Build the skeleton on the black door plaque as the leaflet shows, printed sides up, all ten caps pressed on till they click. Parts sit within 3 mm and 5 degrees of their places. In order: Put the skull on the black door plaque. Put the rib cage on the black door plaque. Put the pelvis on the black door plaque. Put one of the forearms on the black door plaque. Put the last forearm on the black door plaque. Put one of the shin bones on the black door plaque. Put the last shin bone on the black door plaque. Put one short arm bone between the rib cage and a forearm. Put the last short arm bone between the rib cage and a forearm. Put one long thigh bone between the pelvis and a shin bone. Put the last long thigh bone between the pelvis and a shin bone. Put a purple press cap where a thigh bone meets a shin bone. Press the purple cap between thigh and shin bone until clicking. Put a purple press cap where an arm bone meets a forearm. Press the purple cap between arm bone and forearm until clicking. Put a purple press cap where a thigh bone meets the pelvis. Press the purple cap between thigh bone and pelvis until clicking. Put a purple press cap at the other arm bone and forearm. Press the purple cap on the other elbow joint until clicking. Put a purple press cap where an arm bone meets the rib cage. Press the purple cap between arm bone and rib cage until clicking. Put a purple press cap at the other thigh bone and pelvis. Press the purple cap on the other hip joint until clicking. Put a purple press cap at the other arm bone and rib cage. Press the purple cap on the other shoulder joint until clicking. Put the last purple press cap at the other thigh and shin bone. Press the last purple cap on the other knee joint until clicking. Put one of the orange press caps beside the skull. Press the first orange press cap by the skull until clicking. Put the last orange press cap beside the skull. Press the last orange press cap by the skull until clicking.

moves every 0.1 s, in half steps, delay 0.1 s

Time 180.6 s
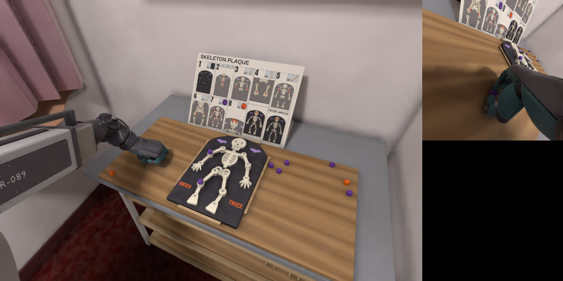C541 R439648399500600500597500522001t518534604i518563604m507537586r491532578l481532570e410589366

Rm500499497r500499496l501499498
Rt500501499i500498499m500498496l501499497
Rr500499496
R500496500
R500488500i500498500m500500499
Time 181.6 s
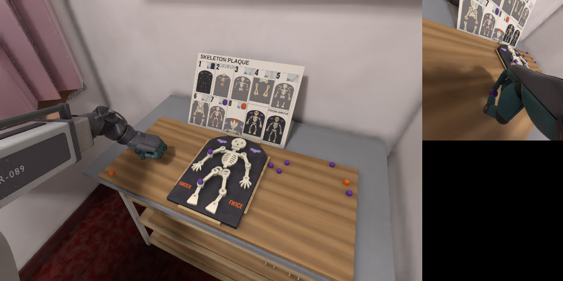C541 R440640398500600500597500523000t518533603i518562604m507535582r491530574l482531566e411581365

R560470479
R585482467
R608490459
R621496454
R628498452
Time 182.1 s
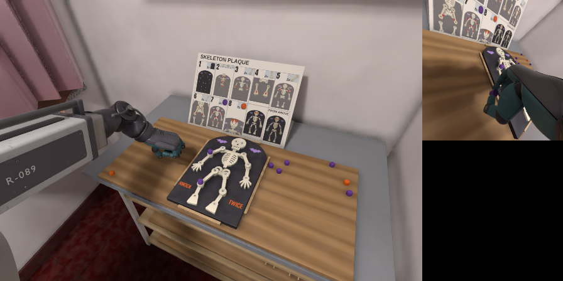C541 R459635391499600500597501523000t518534604i518562604m507535582r491530574l482531566e424577359

R628500452
R619500455
R598506462
R574512472
R546512484
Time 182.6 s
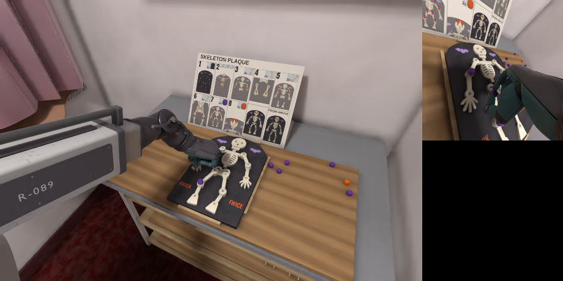C541 R488635379499600500597501523000t518534604i518562604m507535582r491530574l482531566e448578350

R524508490
R510504497
hold
hold
hold
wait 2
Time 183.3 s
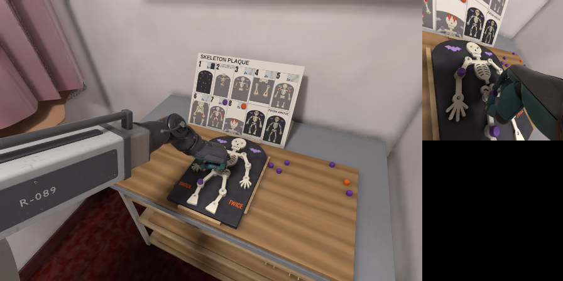C541 R493637378500600500597500522000t518534604i518562604m507535582r491530574l482531566e453579348

hold
R503506500500498500500
R503510500
R503510500
R503508500
R502508501
R502508501
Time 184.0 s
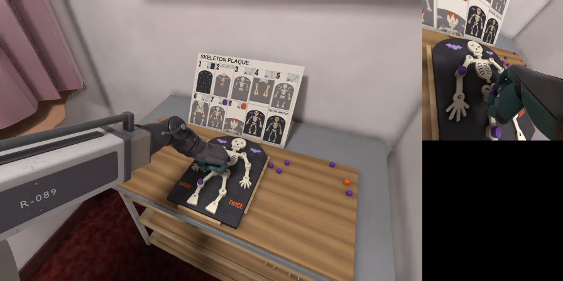C541 R493639378500600500597500523000t518534604i518562604m507535582r491530574l482531566e453581348

R502508501
R503506500
hold
hold
hold
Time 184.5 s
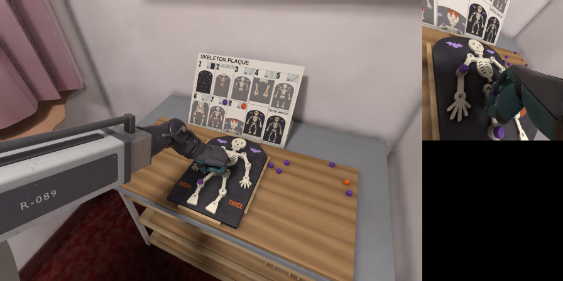C541 R493640378500600500597500523000t518534604i518562604m507535582r491530574l482531566e454582348

Ri500499500
Ri500501500r500500499l499500500
Rt500499500r500500499l499500500
Ri500501500r500500501l501500500
Rt500498500i500501500r500500501l501500500
Rt500498500i500502500
Rt500497500
Ri499502500m500500501l500500501
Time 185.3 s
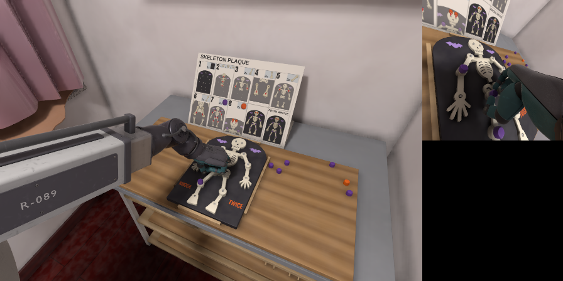C541 R493640378500600500597500523004t518531604i518564604m507535582r491530574l482531566e454582348

R500498500m500501503r500501502l500501502
R500492500
R500486500m499501503r500501502l500501502
R497480498i500500501m499501502r500500502l500501503
R489482495m500501502
R480490490r500500501
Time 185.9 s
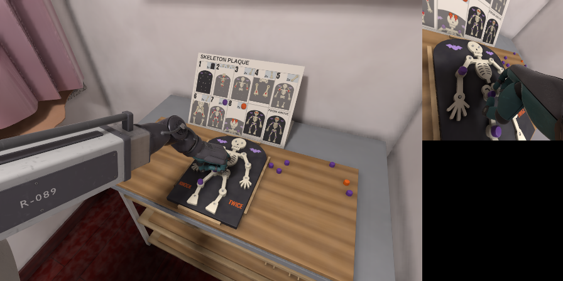C541 R493638378500600500597500523006t518529604i518566605m506536585r491531577l482532568e453580348

R481500492m500500501
R491508496
R498512499
R500512500
R501516498
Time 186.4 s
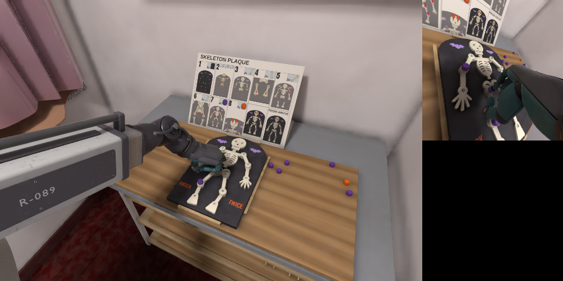C541 R489637376500600500597500523006t518529604i518565604m506536587r491531578l482532570e450579346

R503520500i499502501
R501520498i499502502
R500516500i499504504
Ri498506506
Ri498507507
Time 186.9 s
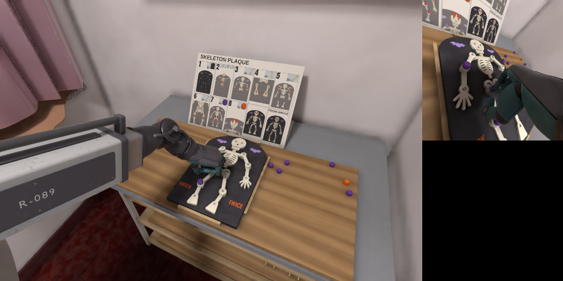C541 R489639376501600501597499523005t518529604i519562600m506536587r491531578l482532570e450581346

Ri498508508
R503514500i497509508
R503514500i497510509
Ri497512509
Ri497513509
Ri497514509
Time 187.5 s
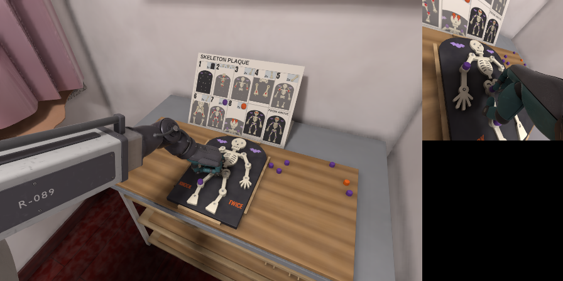C541 R489638376501600501597499523004t518529604i519561602m506536587r491531578l482532570e450581346

R503508500i497515509
R503494500
R512490501i497515507
R524494505
R525506506i499503500
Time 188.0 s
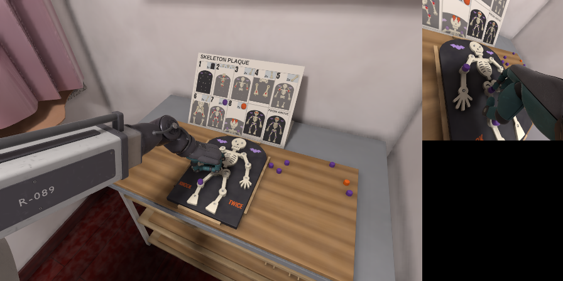C541 R490636377501600500597499523011t518529604i516575610m506536587r491531578l482532570e451579347

R518518506i501492496
R510524503i502490495
R504518501i502492496
R503510500
hold
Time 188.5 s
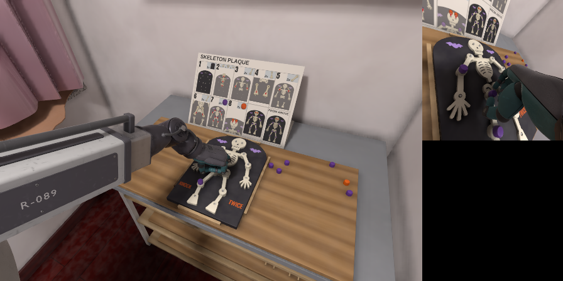C541 R493640378500600500597500523008t518529604i518568606m506536587r491531578l482532570e453582348

hold
Rt500498500i500498499
R502500501t500501500i500495499
Rt500502500
Rt500503500i501495499
Rt500504500i501495499
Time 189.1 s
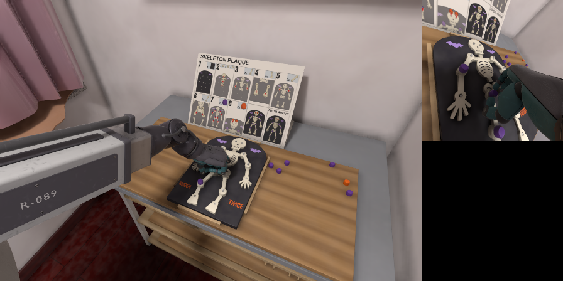C541 R493640378500600500597500523004t518530604i518563605m506536587r491531578l482532570e453582348

Ri500500499
Rt500503500i500501500
Rt500499500i500498499
Rt500501499i501495498m500499497r500499497l501500498
Rm500498496r500499496l502499496
Rt500502499m500498496r500499496
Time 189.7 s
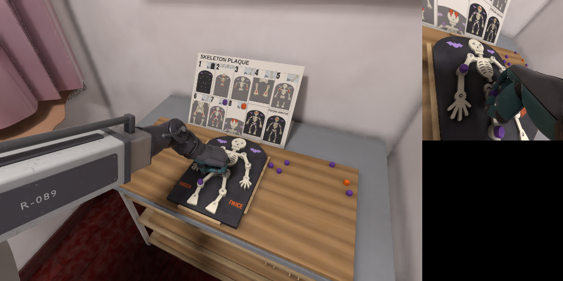C541 R493640378500600500597500523001t517533604i519561604m506536586r491531578l482532570e453582348

R501498498i500496498m500498496r500499496l501499496
R501496498m500498496r500499496l501499497
R501494498m500499496r500499496l501500497
Rm500499496r500499496
R500496500
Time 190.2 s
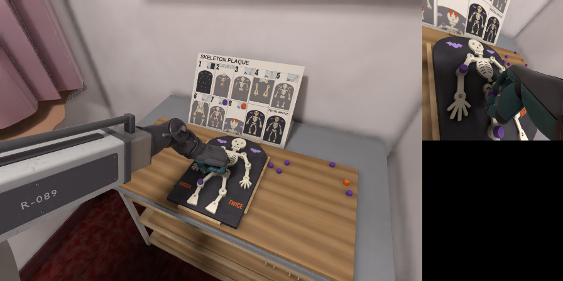C541 R493640378500600500597500523000t518534604i518561605m506533580r492529572l483531563e453582348

hold
Rm500501498r500500497l500500499
hold
R503496500i501497498m500500499r500500498
R506486499i500499500m500499501r500500501l500500501
R514476500500496500500t500499500i500501501
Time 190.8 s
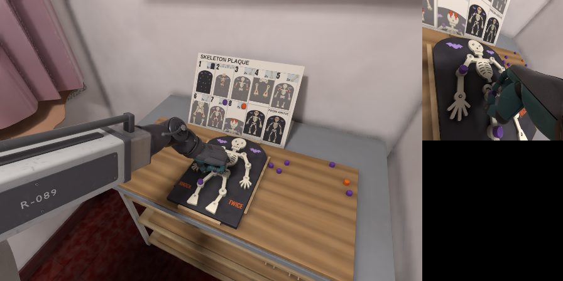C541 R493639378500600500597500523000t518534604i519559603m507533576r492529569l483531561e453581348

R534478500500490500500i499503501
R559488500500484500500t500496501i499506501m500501503r500501503l500500502
R584494503500478500500t500494501i499507501m500502505l500501504
R605498504500472500500m500502506r500501503l499502505
R620500505500466500500t500498500m500503505r499501503
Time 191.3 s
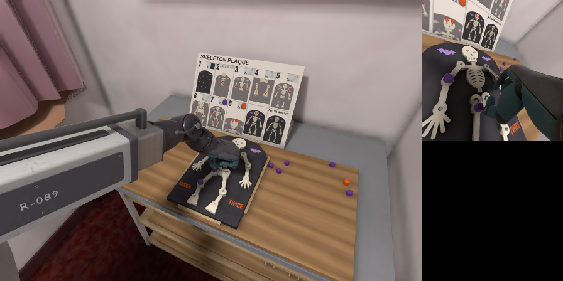C541 R504635378500600500594500534004t518530604i518565605m507533579r492529572l483531563e464578347

R625504504502466501500m500501503r499501503
R624516503502466501500m500501503r500501503l500500502
R615530501501468498500m500501503r500501503
R595532502501474498500l501500504
R573528501501480498500
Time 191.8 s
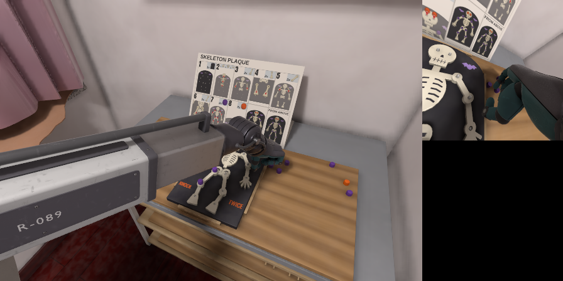C541 R535638379499600500580501561009t518528604i518568605m507535585r492531577l482532568e496582345

R544520500500488500500
R522512501500494500500l500500501
R507506500
hold
hold
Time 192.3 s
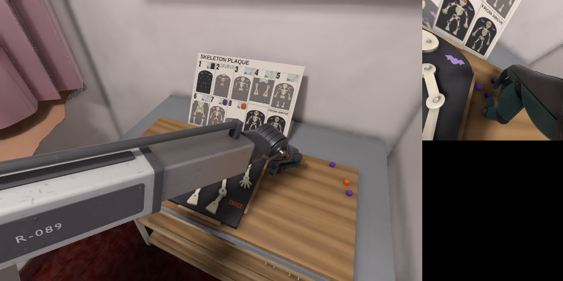C541 R546642379500600499573501569009t518528604i518568605m507536586r491532579l482532570e509586344

hold
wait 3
R499500502
hold
hold
hold
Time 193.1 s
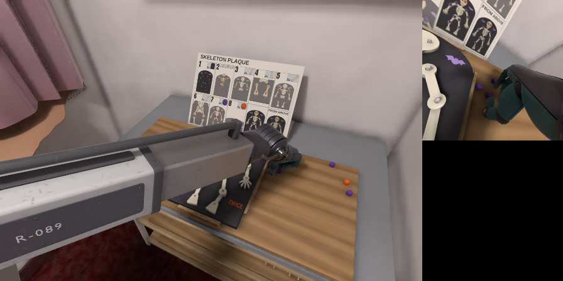C541 R546642379500600500573500568009t518528604i518568605m507536586r491532579l482532570e508586344

R504510501
R508520503
R506526505
R503526502t500502500i500498500
R500520500t500505500i501495499
R500514500
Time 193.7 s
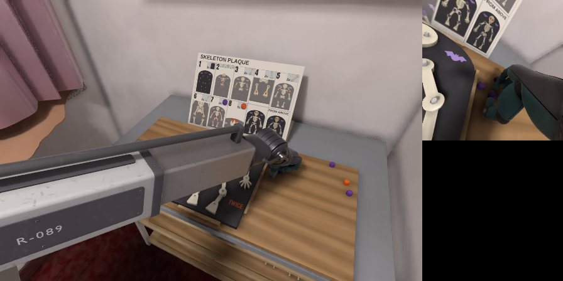C541 R547647380500600500573500568008t518528604i518567605m507536586r491532579l482532570e509590345

Ri501495499
R498508499500500500500
Rt500501500
Rt500502500i500496500
Rt500502500
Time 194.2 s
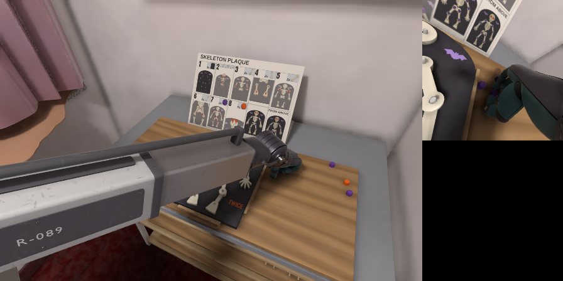C541 R547648380501600500573499568002t518533604i518565604m507536586r491532579l482532570e509591345

Rt500503500
Ri501496500
Rt500499499i500500501
Ri500499500m500499499r500499498l501500499
R498500499t500499499m500499497r500499496l501500498
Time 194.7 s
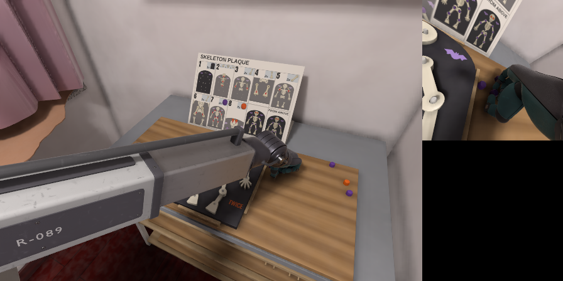C541 R547648380501600500573499568000t518535604i518564604m507536586r491532579l482532570e509591345

R498492499i500498500m500499496l501500497
R500482500r500499496
R500470500t500501500m500499498r500499497
R497460500l501500499
R489454502r500500498
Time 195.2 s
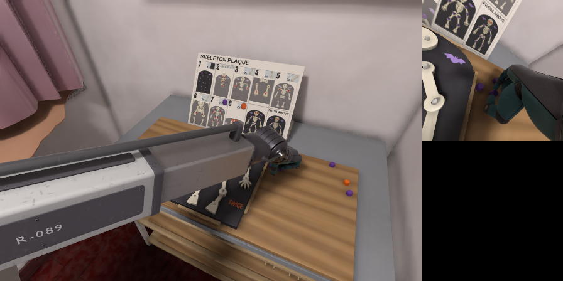C541 R546643380500600500573500568000t518534604i518563604m507535582r492530575l482532567e509588345

R469458502m500500499
R448470504r500500498
R425482508t500502499
R414490510i500499500
R420500509
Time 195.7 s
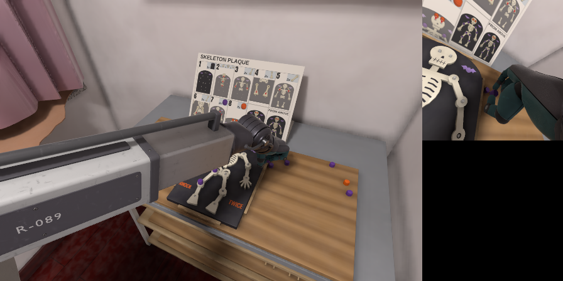C541 R531635382501600500573500568000t517534604i518563604m507535581r492530574l483532566e494579345

R435508508
R459512505
R480510500
hold
R499502502
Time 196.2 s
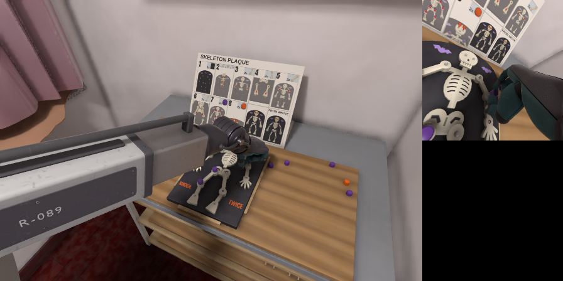C541 R521637382500600500573500568000t517535604i518563605m507535581r492530574l483532566e485581345

R502500501
hold
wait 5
R500502500
R497504500
R497506500
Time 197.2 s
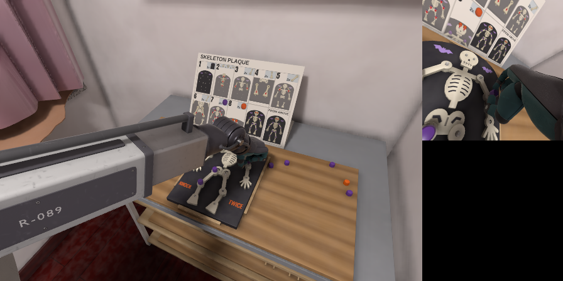C541 R520637383500600500573500568000t517535604i518563605m507535581r492530574l483532566e485581345

R500506500
R503506500
R503506500
R501508498
R500508500
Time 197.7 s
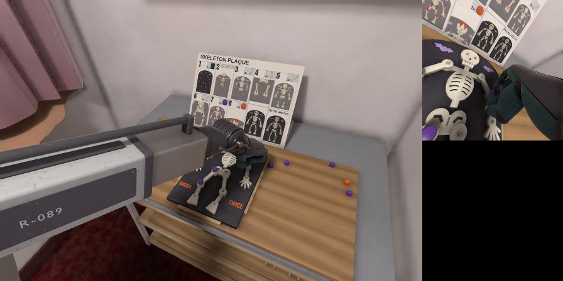C541 R520639383500600500573500568000t517535604i518563605m507535581r492530574l483532566e485582345

R502508501
R502506501
hold
hold
Ri500498499
hold
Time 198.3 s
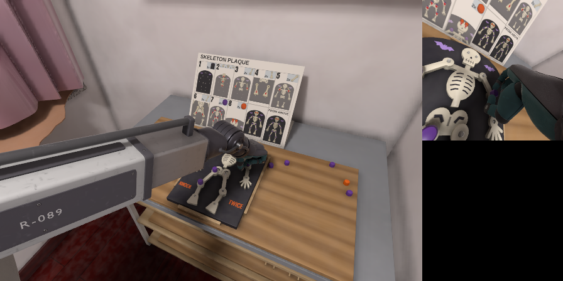C541 R520640383500600500573500568000t517535604i518563605m507535581r492530574l483532566e485583345

hold
Rt500501500i500499500r500500499
Rt500500499i500501500r500500499
Rt500499500r499500500
Ri500501500r499500500
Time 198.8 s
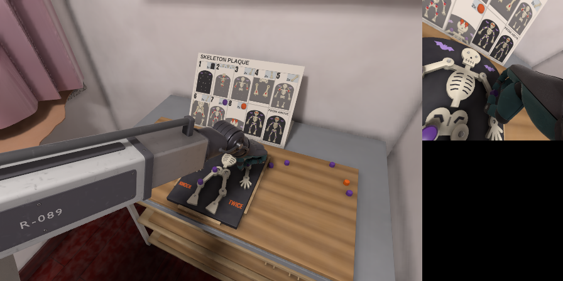C541 R520640383500600500573500568000t517534604i518563605m507535581r492530574l483532566e485583345

Rt500498500i500501500r500500499
Rt500498500i499502500r500500499
Rt500497500m500500501r500500501l500500501
Rm500501503r500500502l500500502
R501498498t500498500r500501503
R501492498m499501503l500501502
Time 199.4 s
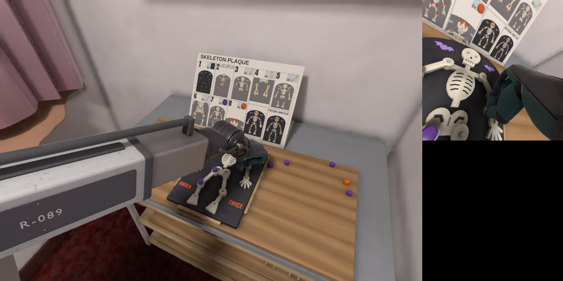C541 R520640383500600500573500568005t517531604i518566605m507535583r492530576l482532567e485583345

R501484498m499501503l500501502
R500480497r500500501l500501503
R495482489l500500502
R488490482
R487498483l500500501
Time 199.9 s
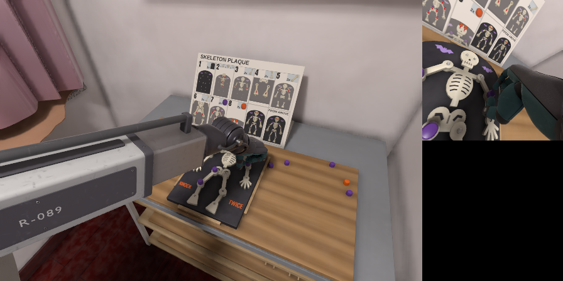C541 R520636382500600500573500568006t517530604i518566605m506536586r492531578l482532570e484580344

R493506490
R500512497
R502514501
R502514501i500501501
R500518500
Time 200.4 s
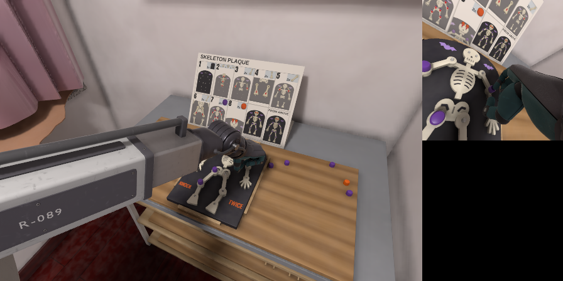C541 R518637379501600500573499568005t517530604i518565603m506536586r492531578l482532570e482581342

R501518498i499502503
R501516498i499504504
Ri498506505
Ri498507506
Ri498508507
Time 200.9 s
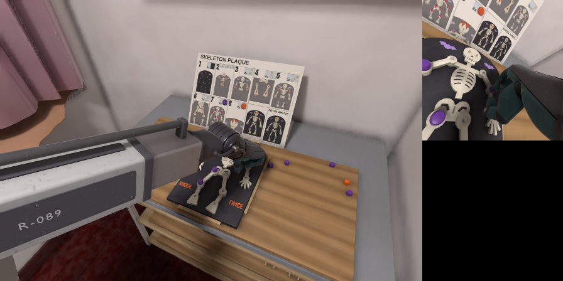C541 R518638379501600501573499568004t517530604i519562601m506536586r492531578l482532570e482582342

Ri498509507
Ri497510508
hold
Ri497511508
Ri497512508
R501508498i497513508
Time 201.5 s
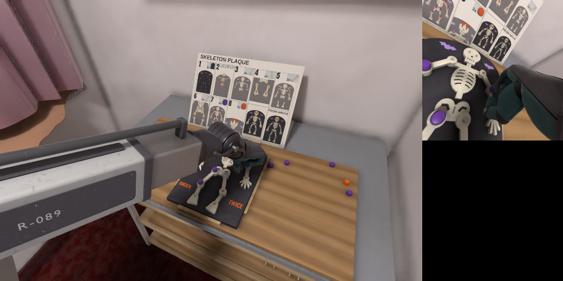C541 R518638379501600501573499568004t517530604i519562603m506536586r492531578l482532570e482582342

R503494500i497514508
R508490506
R516494516i498512505
R518506520i499503500
R512518514i501493496
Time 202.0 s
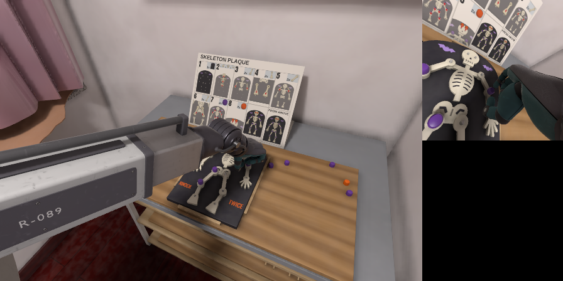C541 R519636381500600500573500568011t517530604i516576611m506536586r492531578l482532570e483580343

R508522506i502490494
R503516502
R502510501
R500506500i500498499
hold
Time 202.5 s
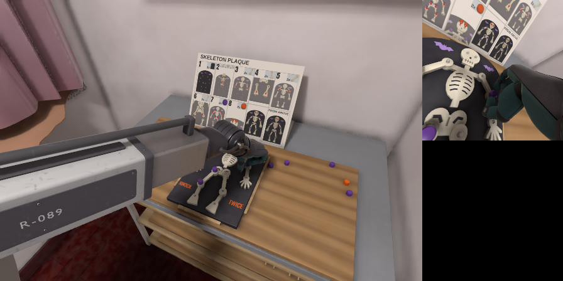C541 R521640383500600500573500568007t517530604i518567605m506536586r492531578l482532570e485583345

Rt500499500
Rt500502500i501495499
Rt500504500
hold
Rt500503500i500496499
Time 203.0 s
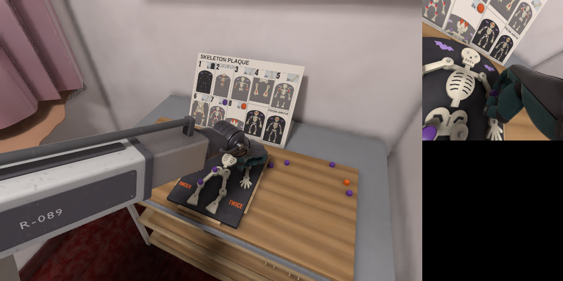C541 R521640383500600500573500568002t517533604i519563604m506536586r492531578l482532570e485583345

Rt500502500i499500500
Rt500501500i500501500
Rt500500499i500498499m500500499r500500498
Ri501496498m501498496r500499496l501499497
R503498500t501501499i501495498l501499496
R501496498m500498496r500499496
R501494498t500502499m500498496r500499496l501499496
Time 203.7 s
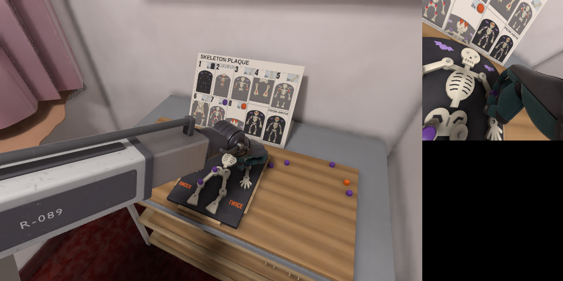C541 R521640383500600500573500568000t518533604i519561604m507534583r492530575l482531567e485583345

Rm500499496r500499496
Rt499502499i500496499m500499496r500499496l501500497
Rt499503499m500500497r500499496
Rm500500497l501500498
Rr500500497
R503498500t500502499m500500499r500500498
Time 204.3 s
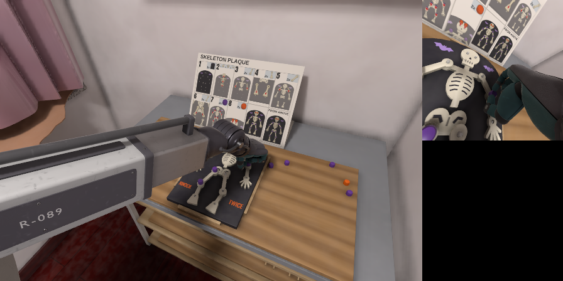C541 R520639383500600500573500568000t518534604i519560604m507533576r492529570l483531561e485582345

R506488499t500501499i500499499m500500501r500501500l500500501
R512476501t500499500i500501500r500500501
R529476504
R550486509t499496500i499504501m500501503r500500503l500500502
R572496512t500494500i499507501m500501505l500501506
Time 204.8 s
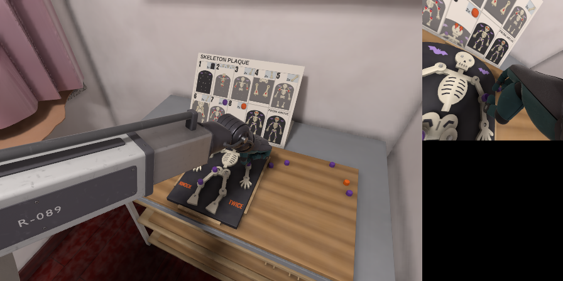C541 R524635383500600500573500568000t518534604i519561604m507533577r492529570l483530562e487579345

R591502514t500495500m500501506r499501503
R599514517m500501505r499501503l500501505
R597528516r499501503l500501504
R581534514m499501503r500501503
R560530509m499501503
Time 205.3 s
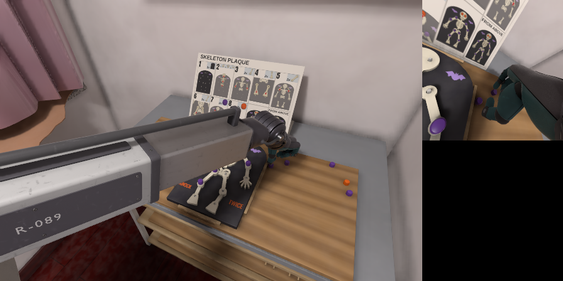C541 R548639387500600500573500568008t518528604i518567605m507535584r491531577l482531568e509582350

R536518504m500501502l500501502
R519510501m500501501
R507504500
hold
hold
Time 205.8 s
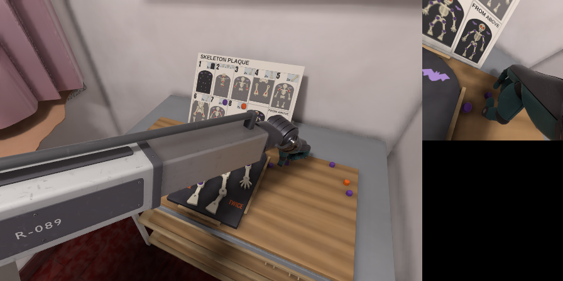C541 R555642388500600500573500568009t518528604i518568605m506536586r491531578l482532570e517586352

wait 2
R503512502
R505522503
R505528503
R503526500t500502500i500498500
R501520498t500505500i501495500
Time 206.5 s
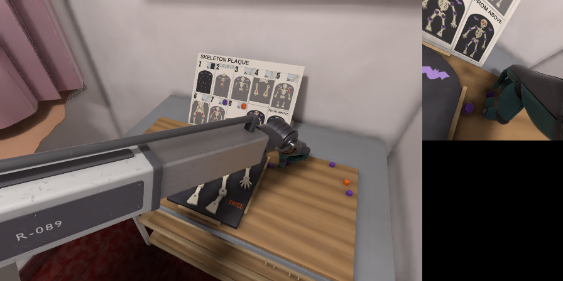C541 R555646389500600500573500568009t518528604i518568605m506536586r491531578l482532570e518590353

R501512498
R498510499i501495500
R498510499499500502500
Rt499501500
Rt500502500i500495500
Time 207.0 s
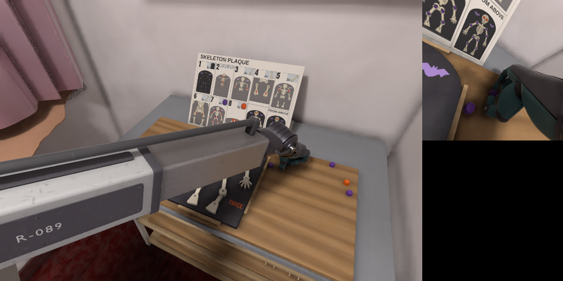C541 R556648389501600501573499568003t518533604i518565605m506536586r491531578l482532570e518592353

hold
Rt500503500
Ri501495499
Rt500501500i500498500
Rt500499498i500498499m500500499r500500498l501500499
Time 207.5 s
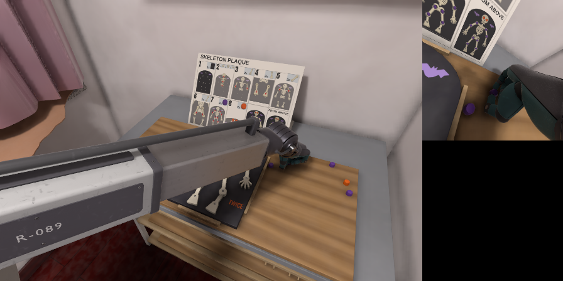C541 R556648389500600501573499568000t517535605i518565605m506536586r491531578l482532570e518592353

R497502498t500498499m500499497r500499497l501500498
R497494498t500499499m500499496r500499496l501499497
R498482499r500499496
R500470500t500501500m500499498
R497460500l501500499
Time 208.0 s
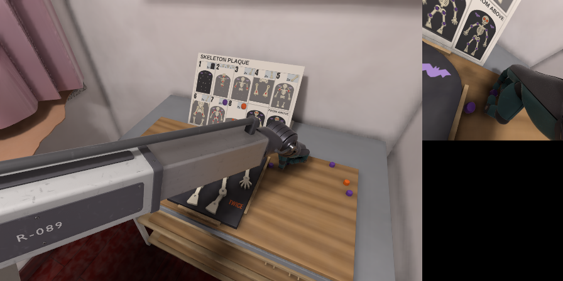C541 R555646388500600500573500568001t517534604i518563604m506535583r492530575l482531567e518590353

R492454501r500500498
R472460505m500500499
R451468509i500499500
R423482514
R404490517
